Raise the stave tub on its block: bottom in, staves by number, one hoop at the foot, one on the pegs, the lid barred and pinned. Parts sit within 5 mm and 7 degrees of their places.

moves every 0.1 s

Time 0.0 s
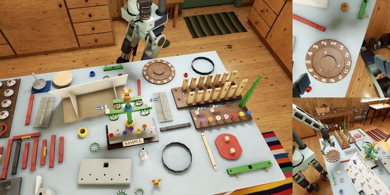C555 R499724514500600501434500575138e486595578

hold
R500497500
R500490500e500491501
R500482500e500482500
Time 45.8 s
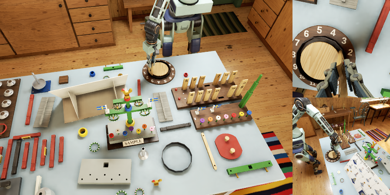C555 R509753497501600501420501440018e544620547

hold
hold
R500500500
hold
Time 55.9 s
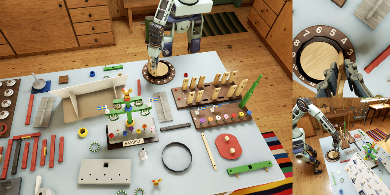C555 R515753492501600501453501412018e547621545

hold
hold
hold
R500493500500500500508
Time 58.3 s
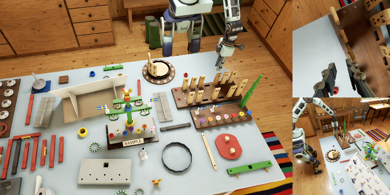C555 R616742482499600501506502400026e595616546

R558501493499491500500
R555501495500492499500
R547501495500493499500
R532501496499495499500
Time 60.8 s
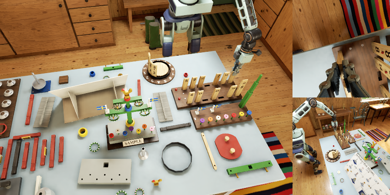C555 R641754480500600500519500402009e609629541

hold
hold
hold
R500492500
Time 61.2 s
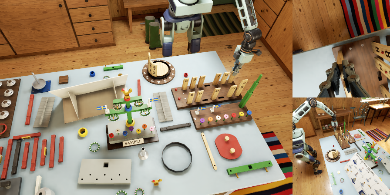C555 R641753480500600500519500402008e609629541

R500484501
R499475505501503500500e500483511
R497473512501509500500
R494481523500519500500
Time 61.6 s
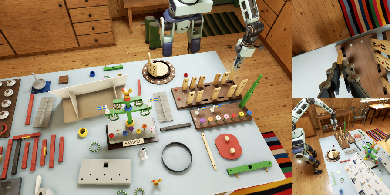C555 R640743483500600500509500400008e609622546

R488492532500528500500
R478497525500532500500
R468497513501533500500
R460497503502533500500
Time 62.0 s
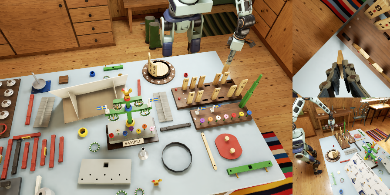C555 R629741493500600500462500408008e607612554

R456497497501533500500
R454497495500533500500
R454497495500533500500
R454497495500533501500
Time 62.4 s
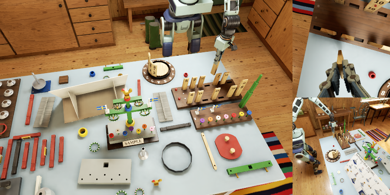C555 R609740490501600500421500438008e601609554

R454497495500533501500
R454497495500533500500
R454496495500533500500e492501497
R454496495501533500500
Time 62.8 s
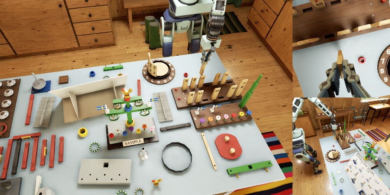C555 R589738488500600500401500485008e597609553

R455497495500534501500
R455497495500533501500
R455497495500533500500
R455497495500533500500
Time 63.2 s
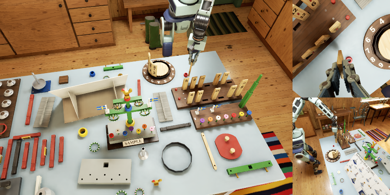C555 R569737486500600500407500535008e592610550

R455497496500533500500
R454497495500533501500
R454497495500533501500
R454497495499533500500
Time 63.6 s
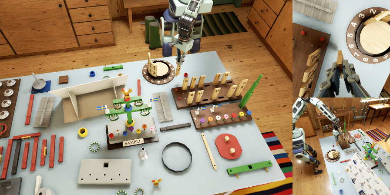C555 R549736484500600500436500577008e587614545

R454496495499533500500
R455497497500533501500e488515487
R456500498500533501500e488517486
R463508505500531500500
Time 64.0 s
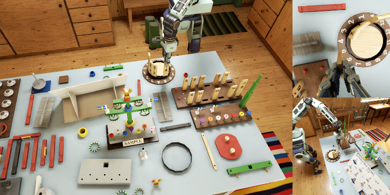C555 R530735482500600500481500598008e581620540

R470516513500526500500
R483517515500517501500
R494514512500509501500
R500507506
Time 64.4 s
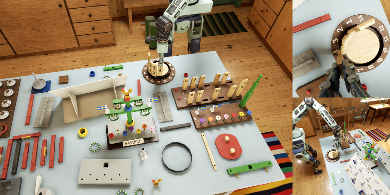C555 R523742488500600500504500600008e577623537

hold
R500500500
R500500500501500500500
hold
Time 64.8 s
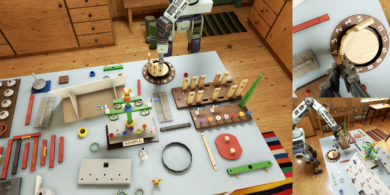C555 R523742488500600501503499600008e578624537

hold
R499503502499500499500
R498505504
R496507505499500499500
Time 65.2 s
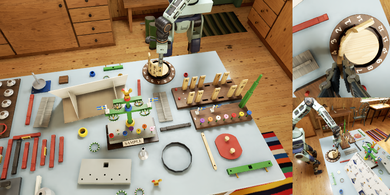C555 R523743489500600500504500600008e577624537

R497508505500500499500
R498510503500500499500
R500510501
R500512500
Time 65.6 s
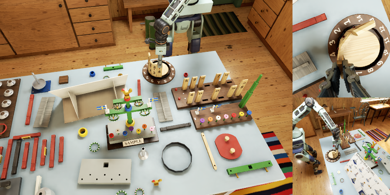C555 R522748490502600500503500600008e575625536

R500513500
R500512500
R500509500
R500505500
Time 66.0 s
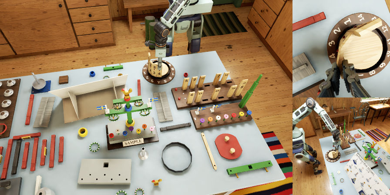C555 R522752490502600500503500600008e574628535

R500503500500500500510
R500503500500500500509
hold
hold
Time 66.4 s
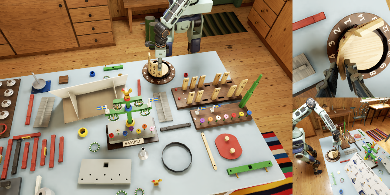C555 R522753490501600500503500600018e574628535

hold
hold
hold
R500493500500500500508
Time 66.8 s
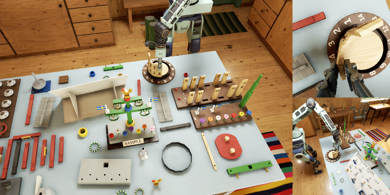C555 R522752490502600500503500600018e574628535

R500484499
R501471499
R504464498500499500500
R514471492500498500500
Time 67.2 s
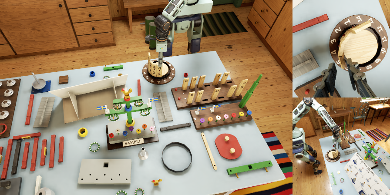C555 R523740489501600500503500600026e576622538

R526485484501496500500e518497502
R538498476501494500500e523506497
R546506471500493500500
R551509469500492500500
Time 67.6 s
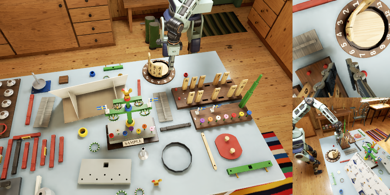C555 R541739478501600500493500600026e584623538

R551509469500492500500
R548509471500492500500
R541507475499493500500
R530505481499495500500
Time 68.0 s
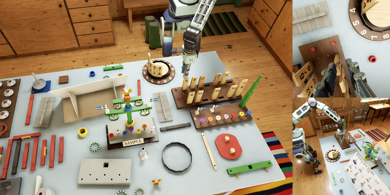C555 R560742467501600501482499598026e593630536

R517504489
R507502495499499500500
hold
hold
